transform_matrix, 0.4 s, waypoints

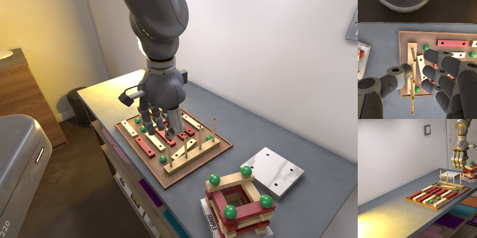R 393 228 188, -5 11 -99, -41 91 12, 17, tips 0 -21 176, 30 19 178, 0 19 178, -30 19 178. Base. Camera 366 -195 531, 12 79 -60, 98 -20 -6
matrix: -0.912 -0.406 -0.048 0.393 -0.409 0.906 0.105 0.228 0.001 0.116 -0.993 0.188; gripper: 0.017; thumb: 0.000 -0.021 0.176; index: 0.030 0.019 0.178; middle: 0.000 0.019 0.178; ring: -0.030 0.019 0.178
base: 0.000 0.000 0.000

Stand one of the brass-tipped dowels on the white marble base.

matrix: -0.913 -0.406 -0.049 0.398 -0.409 0.907 0.105 0.228 0.001 0.116 -0.993 0.103; gripper: 0.018; thumb: 0.000 -0.022 0.176
